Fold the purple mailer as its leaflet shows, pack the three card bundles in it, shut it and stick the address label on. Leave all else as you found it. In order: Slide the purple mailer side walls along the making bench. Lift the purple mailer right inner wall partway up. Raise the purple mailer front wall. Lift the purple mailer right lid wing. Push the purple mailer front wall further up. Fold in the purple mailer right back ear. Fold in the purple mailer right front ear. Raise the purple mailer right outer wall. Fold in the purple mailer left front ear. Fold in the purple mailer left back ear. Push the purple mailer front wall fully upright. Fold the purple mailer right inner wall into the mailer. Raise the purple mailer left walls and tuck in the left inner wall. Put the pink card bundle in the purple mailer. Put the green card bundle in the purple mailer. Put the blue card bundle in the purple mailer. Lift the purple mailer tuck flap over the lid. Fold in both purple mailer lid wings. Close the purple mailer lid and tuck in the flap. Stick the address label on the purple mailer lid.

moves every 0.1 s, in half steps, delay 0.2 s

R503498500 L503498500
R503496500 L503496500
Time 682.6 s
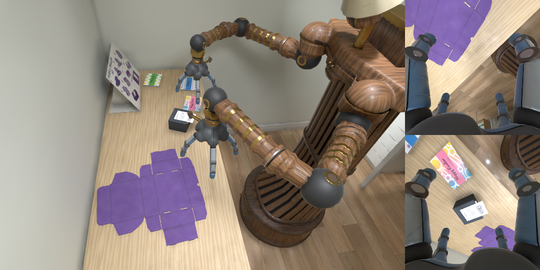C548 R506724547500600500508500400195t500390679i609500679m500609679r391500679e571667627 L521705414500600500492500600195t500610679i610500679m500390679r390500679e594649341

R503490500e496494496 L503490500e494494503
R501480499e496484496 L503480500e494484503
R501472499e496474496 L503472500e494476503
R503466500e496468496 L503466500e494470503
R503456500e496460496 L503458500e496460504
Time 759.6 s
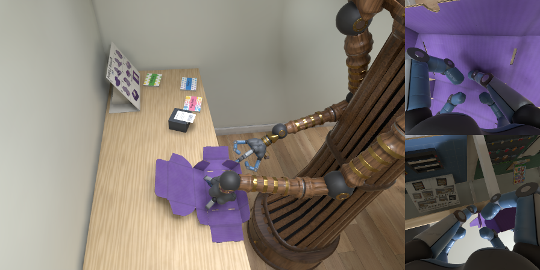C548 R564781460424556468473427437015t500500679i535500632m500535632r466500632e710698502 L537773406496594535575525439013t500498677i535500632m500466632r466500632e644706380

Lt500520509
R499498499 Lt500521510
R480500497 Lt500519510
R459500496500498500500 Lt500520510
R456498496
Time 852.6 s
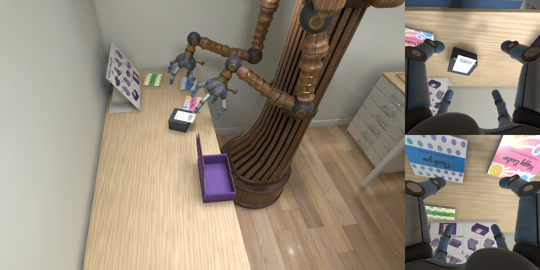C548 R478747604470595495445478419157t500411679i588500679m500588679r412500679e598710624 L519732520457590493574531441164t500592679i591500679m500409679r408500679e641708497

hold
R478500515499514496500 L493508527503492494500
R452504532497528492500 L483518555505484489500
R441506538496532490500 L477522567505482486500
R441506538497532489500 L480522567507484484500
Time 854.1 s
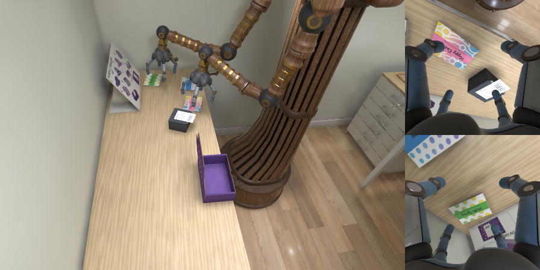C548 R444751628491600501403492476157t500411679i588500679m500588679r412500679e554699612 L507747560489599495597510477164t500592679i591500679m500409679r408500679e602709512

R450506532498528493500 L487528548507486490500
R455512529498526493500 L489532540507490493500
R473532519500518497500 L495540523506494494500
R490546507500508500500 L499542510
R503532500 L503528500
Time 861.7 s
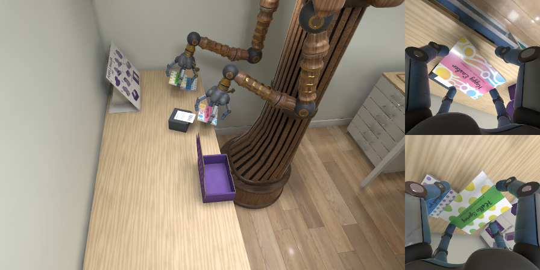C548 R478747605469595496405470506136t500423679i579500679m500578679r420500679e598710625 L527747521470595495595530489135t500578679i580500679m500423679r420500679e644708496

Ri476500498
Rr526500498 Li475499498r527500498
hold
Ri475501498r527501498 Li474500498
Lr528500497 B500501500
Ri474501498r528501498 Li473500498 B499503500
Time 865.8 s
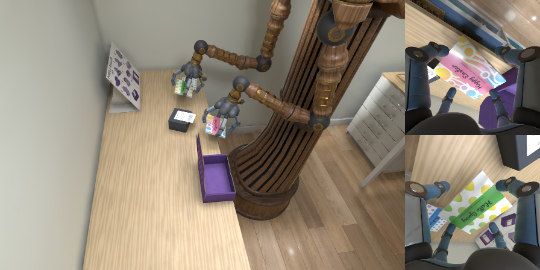C548 R489747581469595496405470506136t500423679i579499679m500578679r421500679e608710601 L537747497470595495595530489135t500578679i580500679m500423679r421500679e655708472

Rr542501493
Lr542500493 B500502500
Ri459500494 Li457499493 B500504500
Rr543500493 B499505500
Ri458500493 Lr543500493 B498506500
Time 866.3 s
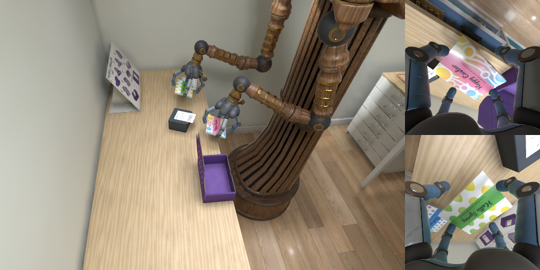C548 R489747580469595495405470506136t500423679i580500679m500578679r421500679e609710600 L538746497470595495595529489135t500578679i580500679m500423679r421500679e655708471

Li456500492 B498507500
Rr544500492 B498508500
Ri457500493 Li455500492r544500493 B498509500
B497510500
Rr545500492 Lr544500492 B497510500
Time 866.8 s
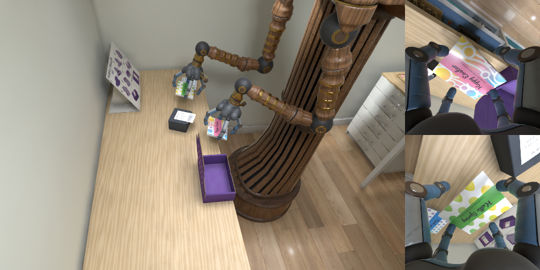C548 R491747576469595495405470506136t500423679i580500679m500578679r421500679e610710597 L540746493470595495595530489135t500578679i579500679m500423679r421500679e657708468

Ri456501492 Lr545500492 B498510500
Li454500492 B498509500
Ri455501492 B498508500
Ri455500492r546500492 B498508500
B498507500
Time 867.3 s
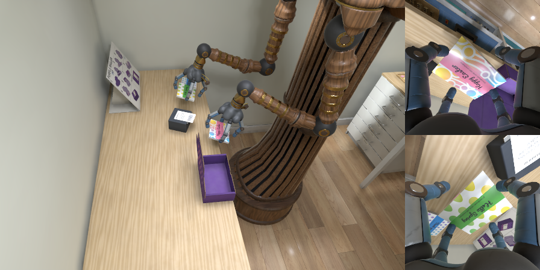C548 R493747571469595496405470506136t500423679i579500679m500578679r421500679e612710592 L542747487470595495595529489135t500578679i579500679m500423679r421500679e659708463

Ri454500492 Lr546500492 B498506500
B499504500
Ri454500492 Li453499492 B500503500
hold
Ri453500492
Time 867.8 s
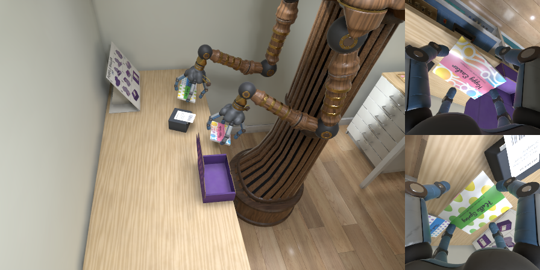C548 R494746568469595496405470506136t500423679i579500679m500578679r421500679e614710588 L543747484470595495595530489135t500578679i579500679m500423679r421500679e660708460

B499502500
Li454500492 B499504500
B499505500
Li454501492 B498506500
B498507500
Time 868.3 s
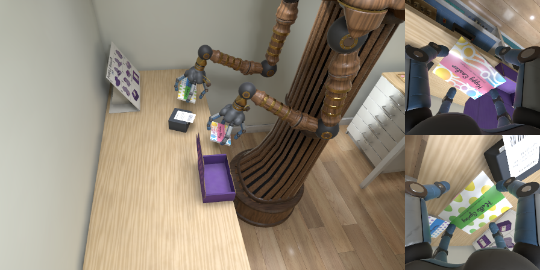C548 R495747567469595495405470506136t500423679i579500679m500578679r421500679e614710587 L543746484470595495595529489135t500578679i579499679m500423679r421500679e661708458

B498508500
Ri454499492 B498509500
Rr546499492 Lr546499492 B497510500
B497510500
B498510500
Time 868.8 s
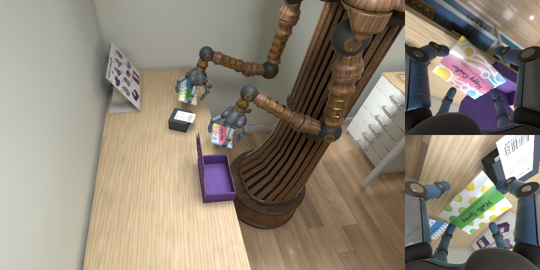C548 R497747562469595495405470506136t500423679i579499679m500578679r421500679e616710582 L545747479470595495595529489135t500578679i579500679m500423679r421500679e663708454

B498509500
Ri454501492r546501492 B498508500
B498508500
B498507500
B498505500
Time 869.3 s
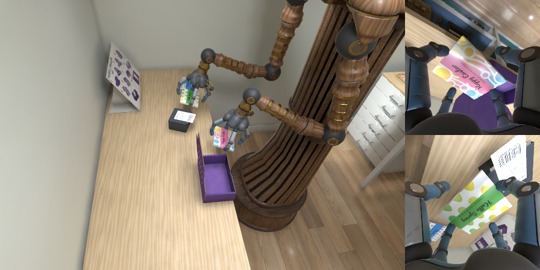C548 R499747558469595496405470506136t500423679i579499679m500578679r421499679e618710578 L547747474470595495595530489135t500578679i579500679m500423679r421500679e665708450

Li454499492 B499504500
Lr546500492 B499503500
Rr546501492
Lr546501492 B500501500
B500502500
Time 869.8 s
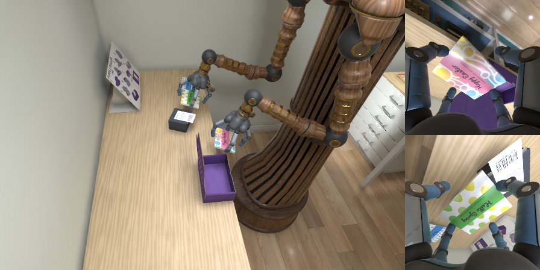C548 R500747555469595496405470506136t500423679i579500679m500578679r421500679e619710576 L548747472470595495595530489135t500578679i579500679m500423679r421500679e666708447

Ri454501492 B499504500
B499505500
B499506500
B498508500
Lr546499492 B497509500
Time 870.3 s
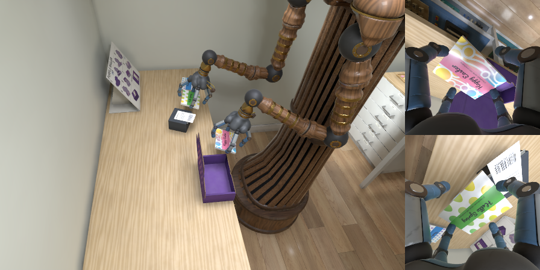C548 R500747554469595495405470506136t500423679i579500679m500578679r421500679e620710574 L549747470470595495595529489135t500578679i579500679m500423679r421501679e666708446

B498509500
B498509500
B497510500
B497510500
B498509500
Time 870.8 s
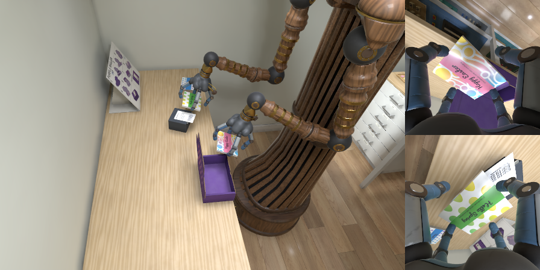C548 R502747549469595496405470506136t500423679i579500679m500578679r421500679e622710570 L551747466470595495595529489135t500578679i579500679m500423679r421500679e668708441

B498508500
B498508500
Ri454500492r546500492 B498507500
Li454500492 B499505500
B499503500
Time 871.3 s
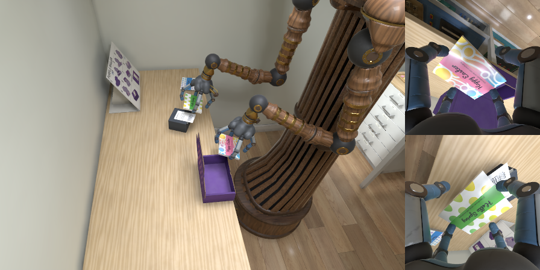C548 R504747544469595496405470506136t500423679i579500679m500578679r421500679e624710565 L553747461470595495595529489135t500578679i579500679m500423679r421500679e670708436

Lr546499492 B500502500
Ri454499492
Rr546499492 Li454501492 B500501500
B499503500
B499504500
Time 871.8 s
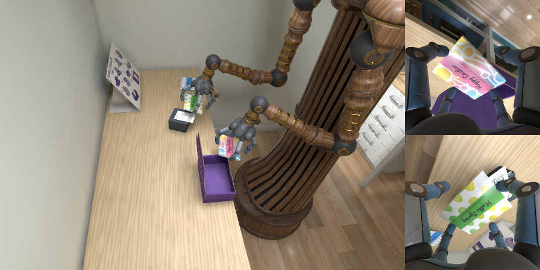C548 R505747543469595496405470506136t500423679i579500679m500578679r421500679e624710563 L553747460470595495595529489135t500578679i579500679m500423679r421500679e671708435

B498505500
Rr546501492 B498507500
Ri454501492 Li454499492 B498508500
B498508500
Lr546501492 B498509500
